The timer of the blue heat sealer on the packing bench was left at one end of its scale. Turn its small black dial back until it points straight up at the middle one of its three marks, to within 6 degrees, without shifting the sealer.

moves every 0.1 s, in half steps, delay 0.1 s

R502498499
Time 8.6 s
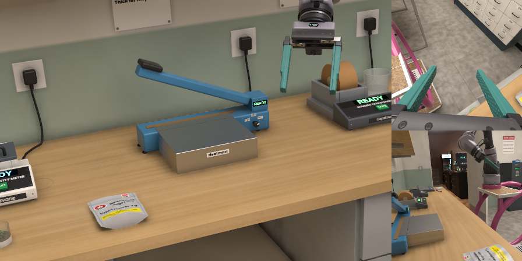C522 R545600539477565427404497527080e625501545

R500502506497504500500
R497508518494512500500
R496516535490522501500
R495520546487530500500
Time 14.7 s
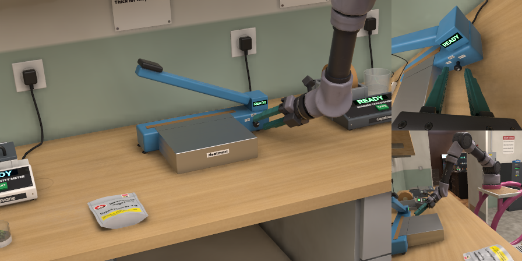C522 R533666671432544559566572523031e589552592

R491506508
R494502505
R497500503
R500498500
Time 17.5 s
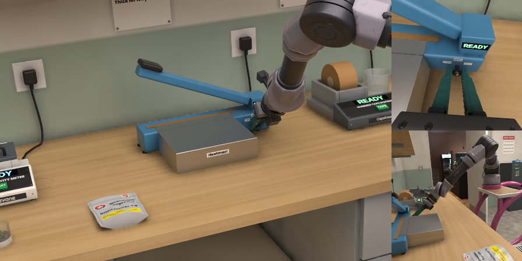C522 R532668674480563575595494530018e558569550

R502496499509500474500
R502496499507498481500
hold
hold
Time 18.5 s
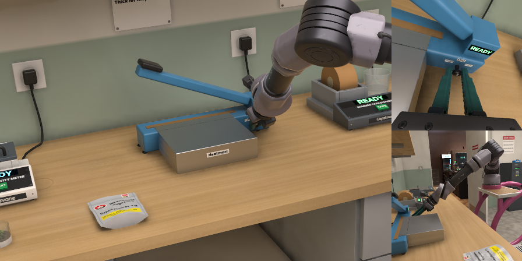C522 R532668674491561579592475529020e556574546

hold
R502498499500500500500
hold
R503492492
R506484482
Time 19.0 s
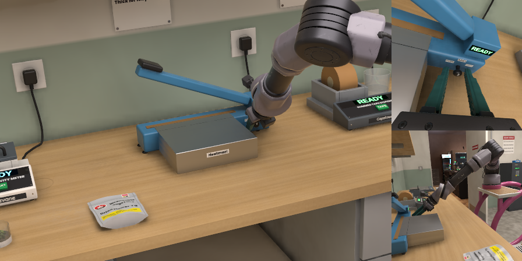C522 R532668674491561579592475530031e556573545

R507470465
R508456451
R507440438
R511432433500500500540
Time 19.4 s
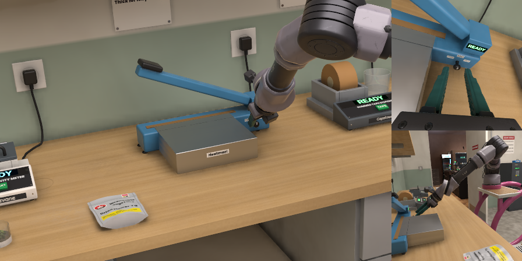C522 R533660664491561579592475530031e557566536

R510428436500500500540
R508432442500502500540
R508444454500502500540e528442465
R507458465500500500540
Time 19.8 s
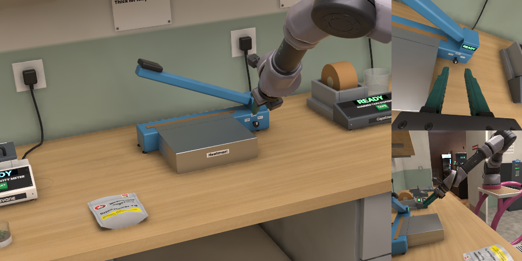C522 R534647653491561579592475530049e562553525

R504474480500500500531
R502486490
hold
hold
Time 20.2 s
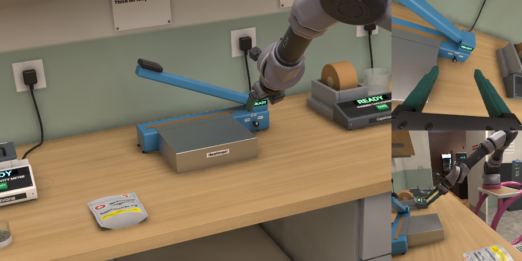C522 R534643650491561579592475530080e564549524

hold
hold
hold
hold
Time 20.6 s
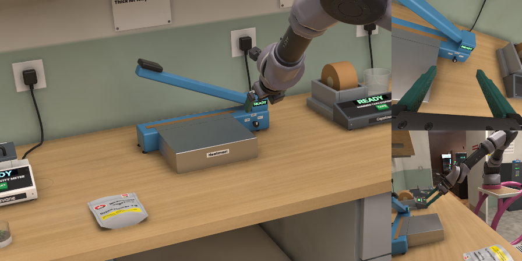C522 R534643650491561579592475530080e564549524

hold
hold
hold
hold
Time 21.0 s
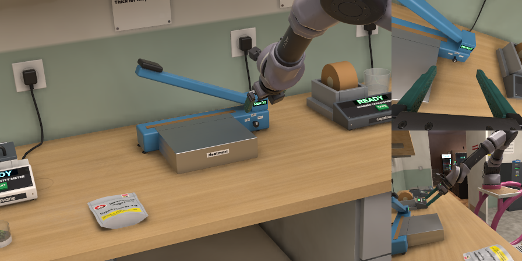C522 R534643650491561579592475530080e564549524

hold
R502498499
done
